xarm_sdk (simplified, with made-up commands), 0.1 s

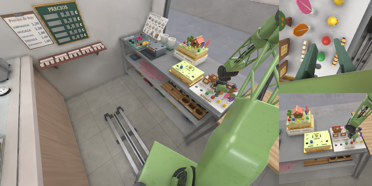R 787 -92 58, 1 -21 -98, -100 -7 0, 39. Camera 6 230 760, 54 29 -79, 47 -88 0
arm.set_servo_cartesian([787.1, -92.5, 58.4, 179.9, -12.2, -86.2])
arm.set_gripper_position(323)

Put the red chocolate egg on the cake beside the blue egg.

arm.set_servo_cartesian([787.1, -92.5, 48.0, 179.9, -12.2, -86.2])
